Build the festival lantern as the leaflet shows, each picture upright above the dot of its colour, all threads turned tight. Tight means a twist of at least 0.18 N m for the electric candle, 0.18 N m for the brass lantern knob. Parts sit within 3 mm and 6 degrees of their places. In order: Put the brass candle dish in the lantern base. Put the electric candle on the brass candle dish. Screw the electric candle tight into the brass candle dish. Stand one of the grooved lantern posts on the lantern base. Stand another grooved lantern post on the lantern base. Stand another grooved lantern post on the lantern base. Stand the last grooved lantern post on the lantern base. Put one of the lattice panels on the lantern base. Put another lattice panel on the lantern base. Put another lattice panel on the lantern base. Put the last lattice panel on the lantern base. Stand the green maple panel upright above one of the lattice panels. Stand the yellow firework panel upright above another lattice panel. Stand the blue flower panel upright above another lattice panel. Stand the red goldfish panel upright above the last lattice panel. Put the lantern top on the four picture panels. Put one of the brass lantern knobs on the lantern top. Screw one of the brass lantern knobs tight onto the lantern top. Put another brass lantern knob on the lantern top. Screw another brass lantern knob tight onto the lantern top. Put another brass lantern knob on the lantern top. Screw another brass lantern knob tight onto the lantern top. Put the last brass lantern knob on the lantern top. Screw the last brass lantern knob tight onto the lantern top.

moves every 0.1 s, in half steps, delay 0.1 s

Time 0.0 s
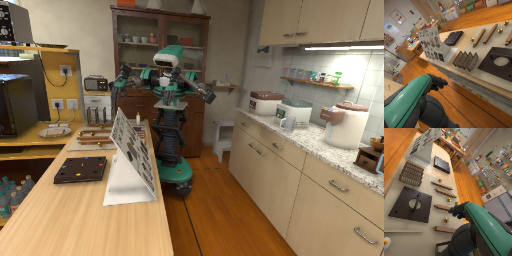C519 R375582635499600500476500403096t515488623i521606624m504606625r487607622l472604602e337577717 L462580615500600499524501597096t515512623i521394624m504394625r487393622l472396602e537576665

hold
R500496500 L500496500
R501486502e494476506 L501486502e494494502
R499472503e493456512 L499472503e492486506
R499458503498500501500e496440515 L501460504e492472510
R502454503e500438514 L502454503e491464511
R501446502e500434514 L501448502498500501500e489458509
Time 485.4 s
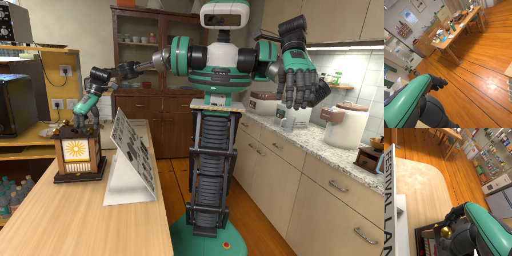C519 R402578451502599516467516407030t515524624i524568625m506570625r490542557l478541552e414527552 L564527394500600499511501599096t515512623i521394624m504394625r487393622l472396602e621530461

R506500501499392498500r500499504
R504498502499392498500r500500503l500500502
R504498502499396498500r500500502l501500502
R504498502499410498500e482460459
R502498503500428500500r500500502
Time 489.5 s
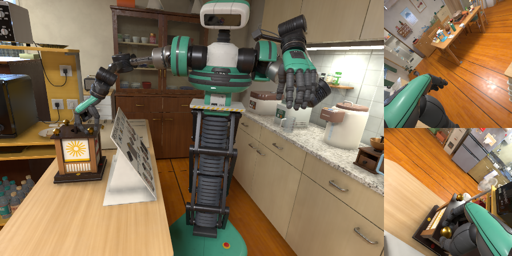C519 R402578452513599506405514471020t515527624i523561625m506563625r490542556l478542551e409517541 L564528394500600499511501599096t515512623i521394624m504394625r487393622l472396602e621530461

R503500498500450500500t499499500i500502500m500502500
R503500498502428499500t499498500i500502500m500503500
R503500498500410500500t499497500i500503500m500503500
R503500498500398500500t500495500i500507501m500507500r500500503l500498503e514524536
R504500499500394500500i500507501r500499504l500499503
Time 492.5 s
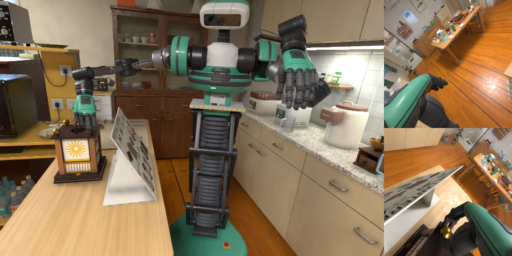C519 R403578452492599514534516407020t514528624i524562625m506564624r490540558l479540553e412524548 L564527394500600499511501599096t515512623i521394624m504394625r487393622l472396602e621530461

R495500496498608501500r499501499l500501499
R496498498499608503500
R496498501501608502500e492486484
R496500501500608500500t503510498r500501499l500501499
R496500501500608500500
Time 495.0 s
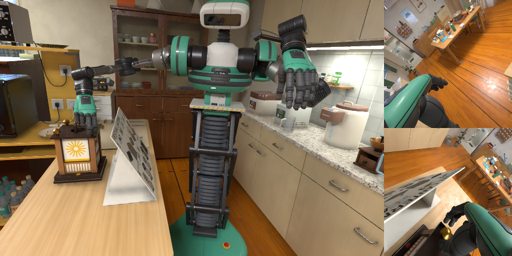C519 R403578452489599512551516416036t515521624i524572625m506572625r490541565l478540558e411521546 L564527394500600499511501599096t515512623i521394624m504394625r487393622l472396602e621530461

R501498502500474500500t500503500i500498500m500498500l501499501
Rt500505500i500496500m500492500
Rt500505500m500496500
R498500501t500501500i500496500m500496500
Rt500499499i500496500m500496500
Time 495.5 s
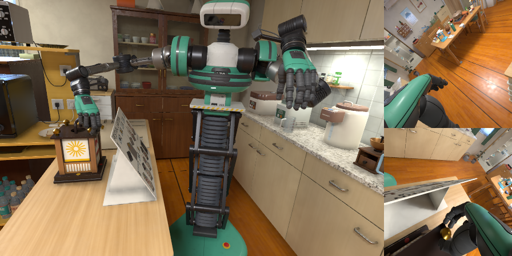C519 R403578452486599510569516430028t515524625i524569625m506567625r490540566l479539559e410518542 L564528394500600499511501599096t515512623i521394624m504394625r487393622l472396602e621530461

Ri500496500
Rt500502500i500501500m500501500
Rt500507500i499500500m500500499r500500499
Rt501511498i499498499m500498499r500500497l500500498
Rt501512497i499496499m500496499l501500497
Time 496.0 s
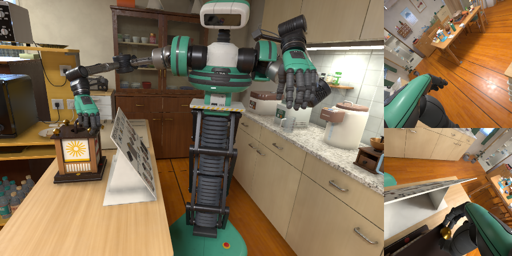C519 R403578452486599510569517430024t515526624i523566625m506564624r490540565l479539559e410518542 L564528394500600499511501599096t515512623i521394624m504394625r487393622l472396602e621530461

Rr500500497
Rt501510498i500497500m500495499r500500497l501501497
hold
R503500498500512500500r500500497l500500498
R501500497500530500500r500500497l500500498
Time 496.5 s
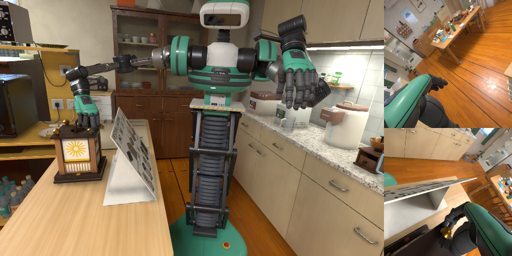C519 R403578452486599510569516429020t515527624i523562625m507563625r490540561l479540555e410518543 L564528394500600499511501599096t515512623i521394624m504394625r487393622l472396602e621530461

R499500498500562500500t501511497l500500498
R498500497500590500500r500501498l500501498e514530539
R498500497500604500500
R496500498498606501500
R496500498498608501500r499501499l500501499
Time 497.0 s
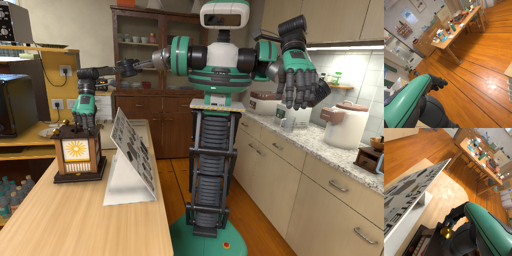C519 R403578451496599515511516402020t515528624i523562625m507563625r490541558l479540552e412524550 L564528394500600499511501599096t515512623i521394624m504394625r487393622l472396602e621530461

R494500499501608502500
R494500499501606502500e492486484
R496500501501606502500t501510498m499495498r500501499l500501500
R497502502500606500500
R495500503500600500500e479448444
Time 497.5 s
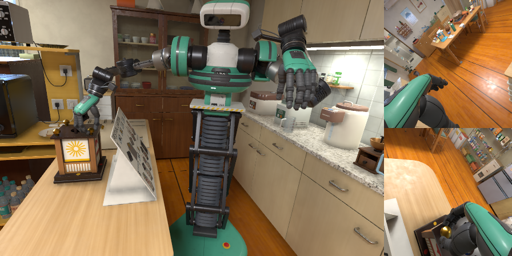C519 R402578451511599510421515440020t515528624i523563625m506564625r490542556l478542551e411523547 L564528394500600499511501599096t515512623i521394624m504394625r487393622l472396602e621530461

R495500503501566502500
hold
R498500501503506501500
hold
hold
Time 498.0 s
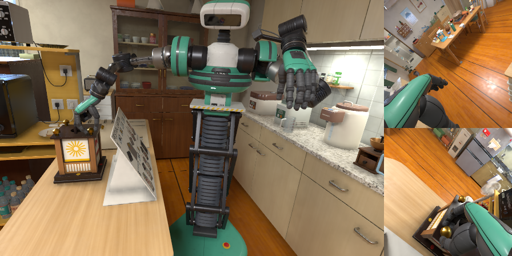C519 R402578451513599507407515466020t515528624i523563625m506564625r490542556l478542551e409516542 L564528394500600499511501599096t515512623i521394624m504394625r487393622l472396602e621530461

hold
hold
R500500500500490500500t500505499i500499499m500497499
R502500499500478500500t501500500i500500501m500499500
R502500499498458501500t500499500i500501500m500501500
R502500499498440501500t499498500i500502500m500502500
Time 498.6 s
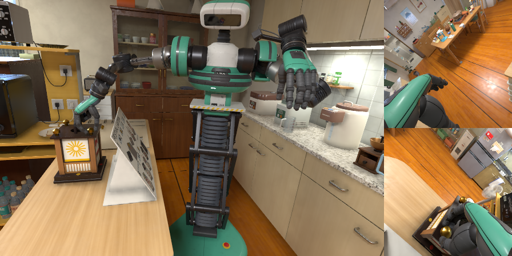C519 R402578451512599509410515460021t516528624i523563625m506564625r490542556l478542551e410518543 L564528394500600499511501599096t515512623i521394624m504394625r487393622l472396602e621530461

R504500499497418502500t499498500i500503500m500503500
R504500499497402502500t499498500i500503500m500503500
R504500502494394502500t500495500i500506500m500506500r500499502l501498502e517522539
R504498502493392500500t500496500i500506500r500498506l500499503
R504498502493392500500l501498505
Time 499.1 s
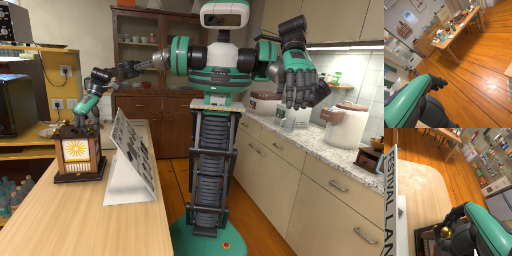C519 R402579451503599513460513409029t515524624i523567625m506568625r490542557l478541552e414526553 L564528394500600499511501599096t515512623i521394624m504394625r487393622l472396602e621530461

R503500501492394498500m500502500l500500504
R503498501492394496500r500500502l500499502
R504498502494396494500r500500502l500500502
R503498501495408496500r500500502e479460451
R501498502498428497500r500500502l500500502
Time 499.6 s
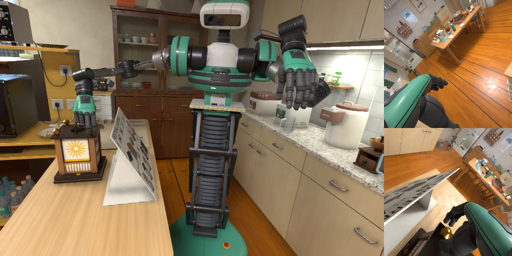C519 R403579452495600506549508413036t515521624i523572625m506572625r490540563l478540557e412525549 L564528394500600499511501599096t515512623i521394624m504394625r487393622l472396602e621530461

R499498503499454498500r500500502
R499498503499474498500t500503500i500498500m500498500l501499502
Rt500505500i500495500m500492500
R500498500500496500500m501494500
Rt500504500i500495500m501496500
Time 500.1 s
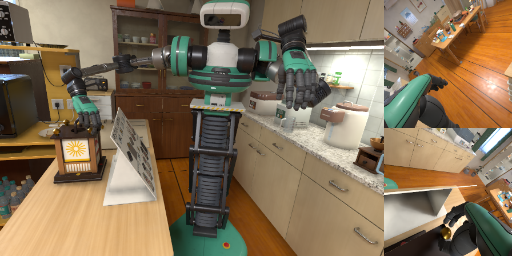C519 R403579452495600502578506438031t515524624i523570625m506570625r490540566l479539560e410518542 L564528394500600499511501599096t515512623i521394624m504394625r487393622l472396602e621530461

Rt500499500i500495500m500496500
Rt500502500i500499500m500499500
Rt500506498i500499499m500498499r500500498l500501498
Rt501511498i500498499m500497499r500500497l500500497
Rt500511497r500500497l501500497
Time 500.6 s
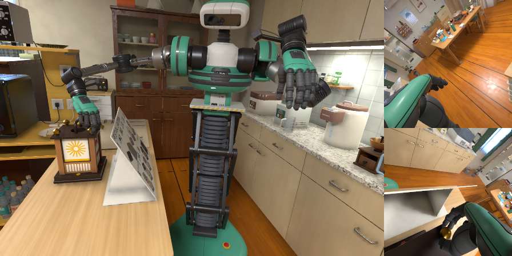C519 R403579452494600502579506439022t516527624i523564625m507564624r490540564l479539558e409518541 L564528394500600499511501599096t515512623i521394624m504394625r487393622l472396602e621530461

Rt500511498i499497500m500496499r500500497l501500497
R502498499500502500500t500511498i499497500r500500497
R503498498500514500500m499495498r500500497l500500498
R503500498500532500500r500500497l500500498
R503500498500566500500t501511497i500498499l500500498
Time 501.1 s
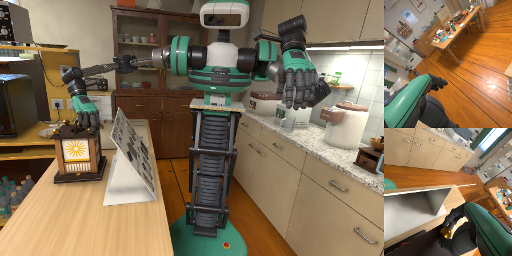C519 R403578452495600503575506434020t515527624i523562625m506563625r490540560l479539555e410519542 L564528394500600499511501599096t515512623i521394624m504394625r487393622l472396602e621530461

R501500497500596500500m500496499r500501497l500501498
R499500498500612500500l500501498
R499500498500616500500e533554545
R499500496500616500500m500495498r500501499l500501499e532558527
R499502496500614500500
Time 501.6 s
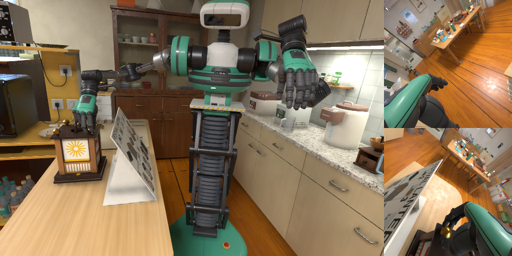C519 R403578452499600505498505400019t515528624i523562625m506564625r490541557l479540552e416530555 L564528394500600499511501599096t515512623i521394624m504394625r487393622l472396602e621530461

R499500498501614502500
R497500499499616503500r499501499l500501499
R497502499499618503500
R498502501501614502500e476484432
R498500501501578502500
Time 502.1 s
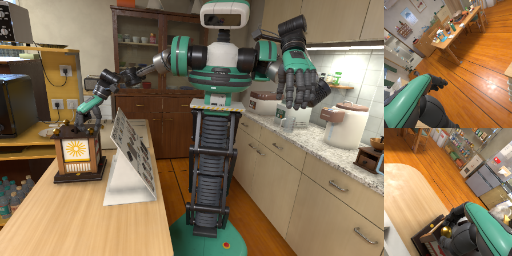C519 R402578451504600503415505448019t515529624i523562625m506564625r490542556l478542551e417536551 L564528394500600499511501599096t515512623i521394624m504394625r487393622l472396602e621530461

hold
hold
hold
R499500503500492500500t501505499i500498500m500496499
R500500500500480500500t500501500i500499500m500499500
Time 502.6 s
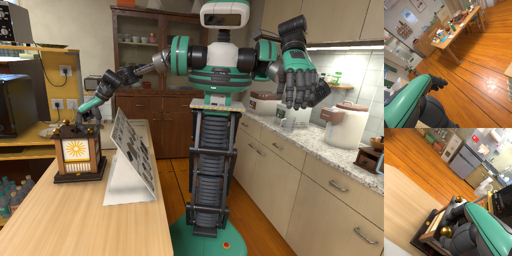C519 R402578452504600502405504469019t515529624i523563625m506564625r490542556l478542551e415534544 L564528394500600499511501599096t515512623i521394624m504394625r487393622l472396602e621530461

R502500499500460500500t499499500i500501500m500501500
R502500499500440500500t499499500i500502500m500502500
R503500501500418500500t499498500i500503500m500502500
R503500501500402500500t500497500i500503500m500503500
R502500499500394500500t500495500i500506500m500506500r500498502l500499501
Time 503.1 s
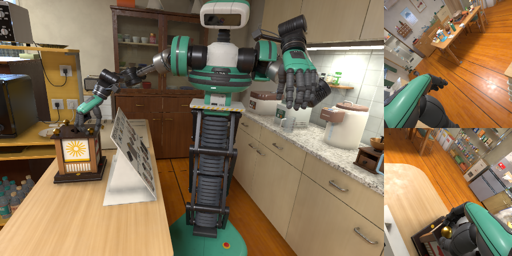C519 R403579451502600505432505427024t515526624i524565625m506566625r490542556l478542551e417535552 L564528394500600499511501599096t515512623i521394624m504394625r487393622l472396602e621530461

R500498500497392499500i500506500r500498506l501498505
R500498500497392499500t500497500l500498504
R500498500499394498500l501498504
R503498501499394498500r500500502l501499504
R503498501499396498500i500501500r500500502l501500504
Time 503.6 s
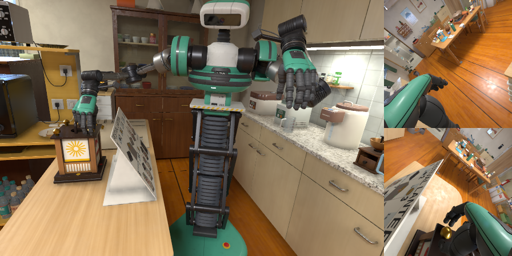C519 R403579452496600505528506404035t515522624i524571625m506572625r490540562l479539556e416532553 L564528394500600499511501599096t515512623i521394624m504394625r487393622l472396602e621530461

R503498501499408498500r500500502e472460447
R501496502499428498500r500500502l500500502
R499498503500454500500r500500502
R499498503500474500500t500502500i500499500m500498500r500500502
R501500502502488499500t500505500i500493500m500496500
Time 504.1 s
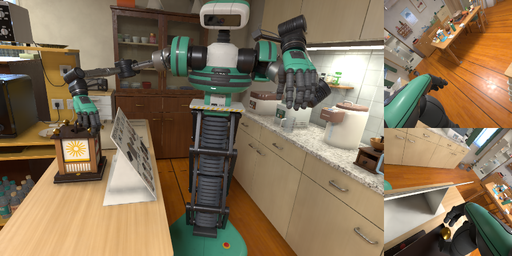C519 R403579452494600502574506433035t515522624i524572625m506572625r490540565l478539560e411524543 L564528394500600499511501599096t515512623i521394624m504394625r487393622l472396602e621530460

Ri500491500m500496500
R500498500t500504500i500496500m500496500
Rt500499500i500496500m500496500
Rt500498500m500496500
Rt500503500i500501500m501500500
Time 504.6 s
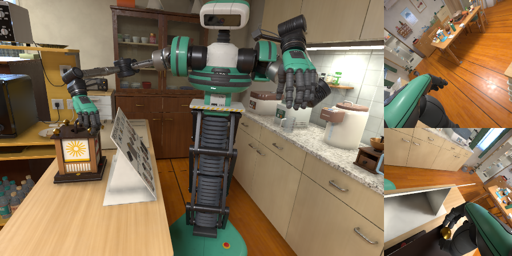C519 R403578452495600503576506435026t515524624i524564625m506566625r490540566l478539560e411523543 L564528394500600499511501599096t515512623i521394624m504394625r487393622l472396602e621530460

Rt501509498i500499499m500499499r500500498l500500498
Rt501513497i499497499m500497498r500500497l501500497
Rt501513497i499495499
Rr500500497l501501497
Rm500497500r500500497
R503498498500502500500l501500498
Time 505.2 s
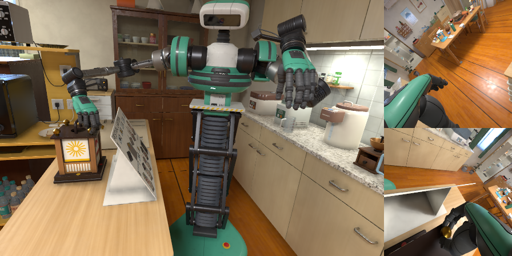C519 R402579452495600503575506435020t515528624i523562624m506564624r490540563l479539557e411523543 L563527394500600499511501599096t515512623i521394624m504394625r487393622l472396602e621530460

R503500498500514500500r500501497l500500498
R503500498500532500500l500500498
R501500497500566500500r500501497l500500498
R501500497500596500500l500501498
R499500498500612500500r500501498
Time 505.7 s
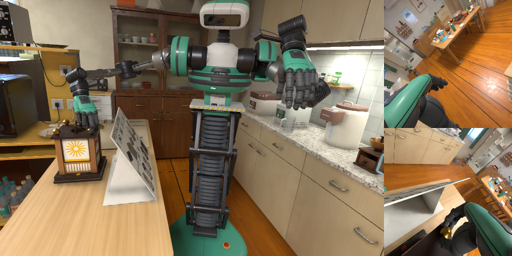C519 R403579452496600504558506419020t515527624i523561624m506563624r490541558l479540553e413528547 L564527394500600499511501599096t515512623i521394624m504394625r487393622l472396602e621530460

R498500497498612501500l500501499
R498500497499614503500r500501499l500501499e524534525
R498500497500616500500t502510498r500501499
R498500497500618500500
R497500499501618502500
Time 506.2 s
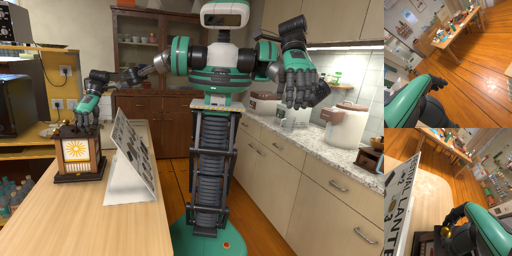C519 R403578451501600505465505406019t514528624i523562625m506564625r490542556l478542551e419536556 L564527394500600499511501599096t515512623i521394624m504394625r487393622l472396602e621530461

R498502501501618502500
R498502501501614502500e474478428
R498500501499576503500t502508498m500495498e477472448
R498500501501534502500
hold
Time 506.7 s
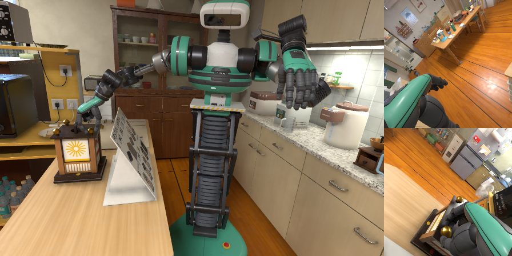C519 R402578452504600502404504472019t514529624i523563625m506565625r490542556l478542551e415534544 L564528394500600499511501599096t515512623i521394624m504394625r487393622l472396602e621530461

hold
R498500501500490500500t502507498m499496498
R500500500498478501500t500503500i500499500m500499500
R502500499498460501500t499500500i500501500m500501500
R502500499500440500500t499499500i500501500m501502500
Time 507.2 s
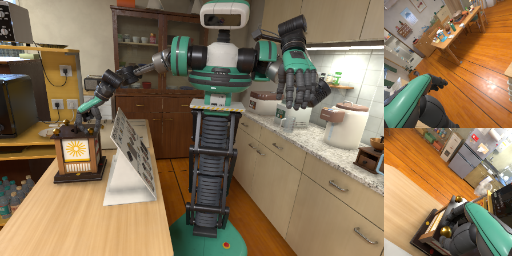C519 R402578452504600502405504469020t516528624i523563625m506564624r490542556l478542551e415534544 L564528394500600499511501599096t515512623i521394624m504394625r487393622l472396602e621530461

R502502499500418500500t499498500i500502500m500502500
R502500499500402500500t499497500i500503500m500502500
R503498501500394500500t500495500i500506500m500505500r500500501l500500501
R501498502500392500500t500495500i500506500r500500503l501498503
R500498500497394499500m500504500r500499503l501498505
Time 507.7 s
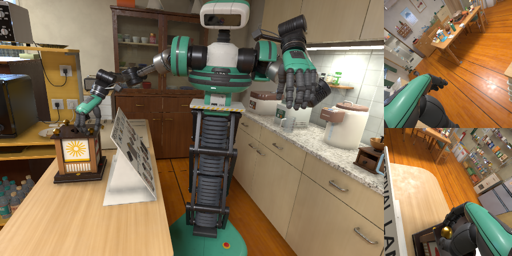C519 R403579451501600506450505413028t515525624i523567625m507568625r490542556l478542551e418535555 L564528394500600499511501599096t515512623i521394624m504394625r487393622l472396602e621530461

R502498499497394499500i500503501m500502501r500498507l500499504
R503498501499392498500l500500502
R503498501499394498500r500500504l500500502
R503498501499410498500r500500502e474462450
R500496500499428498500r500500502l500500502
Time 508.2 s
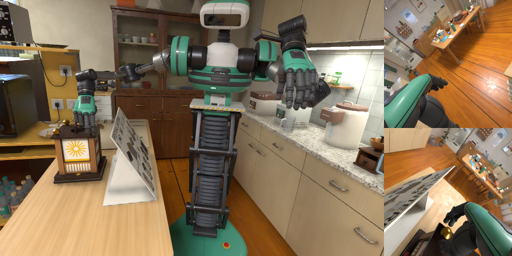C519 R403579452495600504541506409036t515521624i523572626m507572626r490540564l478540556e415531551 L564528394500600499511501599096t515512623i521394624m504394625r487393622l472396602e621530461

R501496502502454499500l500500502
R501498502502474499500t500503500i500496500m500497500l501499502
Rt500505500i500494500m500494500
R498498501499496498500i500493500
Rt501500500i500494500m500494500
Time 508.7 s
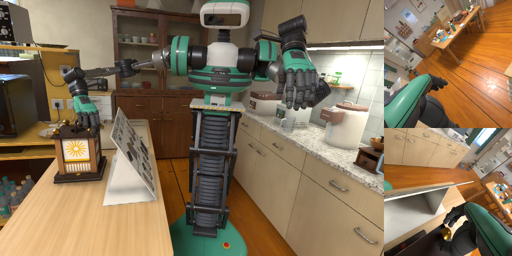C519 R403578452495600503572506431031t515523624i523569626m507569626r490540566l479539559e411524544 L564528394500600499511501599096t515512623i521394624m504394625r487393622l472396602e621530461

R500500500t501502499i500498499m500499499
Rt501506499i500498499m500498499r500500498l500501499
Rt501513497i500495498m499496498r500500497l500500497
Rm499495499l501500497
Rr500500497l501500497
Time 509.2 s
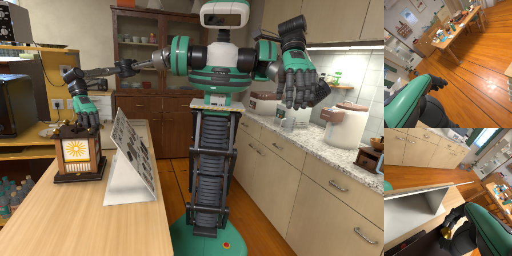C519 R402579452495600503572505431020t515527624i524561624m506563624r490540563l479539557e411524544 L564527394500600499511501599096t515512623i521394624m504394625r487393622l472396602e621530461

Rm500497499r500500497
R503498498500502500500l500500498
R503500498501514502500r500500497l500500498
R502500499501532502500l500500498
R502500499500566500500t501511498r499500497l500501498
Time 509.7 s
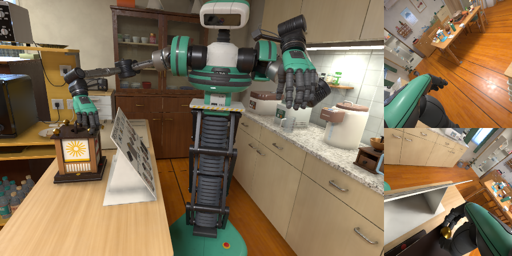C519 R402579452495600504565506424019t515527624i524561624m506563624r491540559l479539554e412526546 L564528394500600499511501599096t515512623i521394624m504394625r487393622l472396602e621530461

R501500497500596500500r499501498l500501498
R499500498500612500500
R499500498498612501500r500501499l500501499e527536540
R498500497498614501500m500496499r500501499l500501499e523538520
R498500497500616500500t502509498
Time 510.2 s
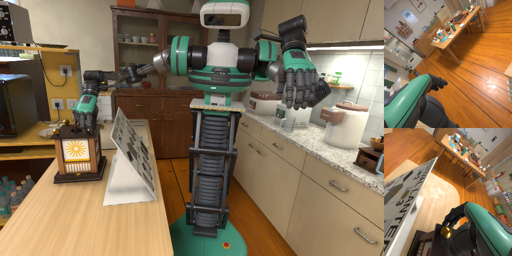C519 R403579452499600505490505401019t514529624i524562624m506564624r490541557l478541552e417533556 L564528394500600499511501599096t515512623i521394624m504394625r487393622l472396602e621530461

R499500498500618500500
R497502499501618502500t503509498i499496499r500501499
R498502501501618502500
R498502501501614502500e471472423
R498500501501578502500
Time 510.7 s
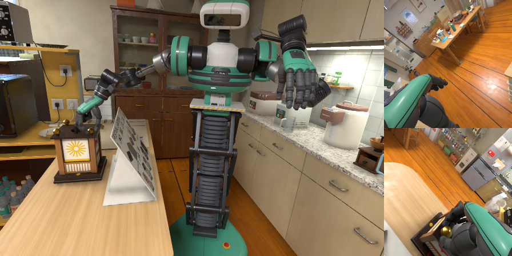C519 R402578452504600502410505457019t515529624i524562625m506564625r490542556l478541551e417537549 L564527394500600499511501599096t515512623i521394624m504394625r487393622l472396602e621530461

R499500503501534502500
R499500503
hold
Rt501507498i499497499r500501500
R500500500501492502500t500503500i500499500m500499500
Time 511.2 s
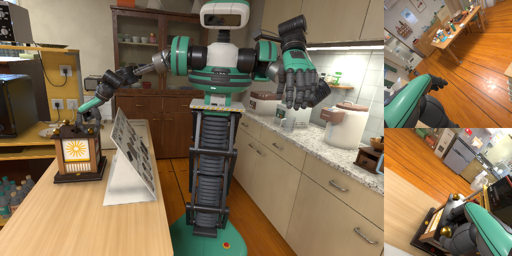C519 R402578452504600501402504480019t516529624i524562625m506564625r490542556l478541551e414534542 L564528394500600499511501599096t515512623i521394624m504394625r487393622l472396602e621530461

R502500499501480502500t499500500i500501500m500501500r500499500
R502500499500462500500t500499500m500502500r500499500
R502502499500444500500t500498500i500502500m500502500
R500500500500434500500t500498500i500503500m500502500
R498498501500432500500t500495500i500506500m500505500r500500501l500500501
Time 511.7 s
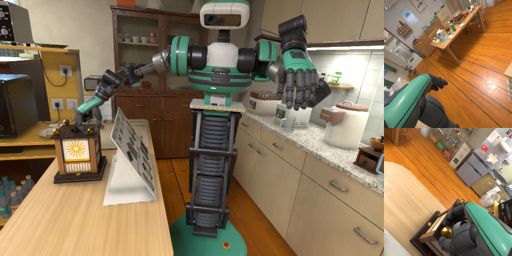C519 R402579451503600504413504451023t515527624i524564625m506566625r490542556l478541551e415534547 L564528394500600499511501599096t515512623i521394624m504394625r487393622l472396602e621530461

R500496500497434499500i500507500m500505500r500500503l500500503e513504542
R500498500497434499500t500496500m500504500r500499503l500499503
R500498500500436500500r500499507l501498505
R500498500500438500500m500501500
R500498500500454500500l500500503
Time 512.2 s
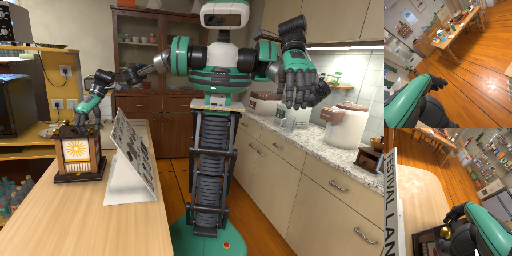C519 R402578451501600505454505411035t515522624i524571625m506572625r490541562l479540556e418535556 L564528394500600499511501599096t515512623i521394624m504394625r487393622l472396602e621530461

R500500500500472500500t500503500m500498500r500500503l500500503
Rt500505500i500494500m500495500
Ri500491500
Rt500504500i500497500m500495500
Rt500499500i500496500m500495500
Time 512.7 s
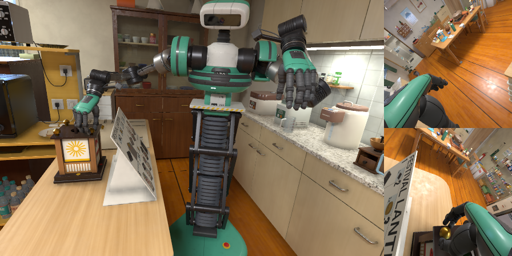C519 R402578451500600505471505404026t515525624i524565625m506567625r490541566l479539559e418534557 L564528394500600499511501599096t515512623i521394624m504394625r487393622l472396602e621530461

R500500500t500501500i500501500m501500500
Rt500506499i500498500m500500499r500500499l500500499
Rt501512497i499496499m500497498r500500497l501500497
Rt501513497i499495499
Ri499496499m500496499r500500497l501501497
Rr500500497l500500498
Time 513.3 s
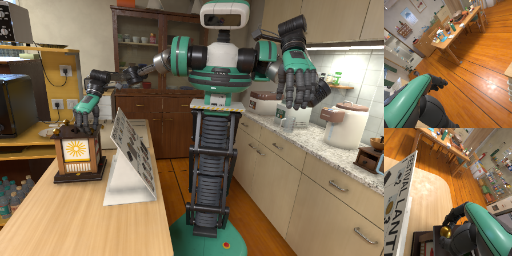C519 R402578452500600505471505404020t515528624i523563625m506564624r490541564l479539557e418534557 L564527394500600499511501599096t515512623i521394624m504394625r487393622l472396602e621530461

R499500498500512500500i500496499l500500498
R499500498500528500500r500500497l500500498
R499500498500554500500m500496499l500501498
R497500499500578500500r499500497l500501498e492498481
R497500499500592500500
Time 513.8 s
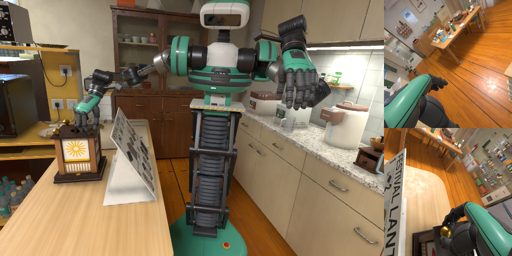C519 R402578451501600505453505412020t515528624i524562625m506564624r491541560l479540554e418535556 L564527394500600499511501599096t515512623i521394624m504394625r487393622l472396602e621530461

R498500501500596500500i499496499r500501498l500501498
R498500501501598502500e474474436
R497500502501598502500
R496500505503598501500m499495499r500501499
R496500508502594499500
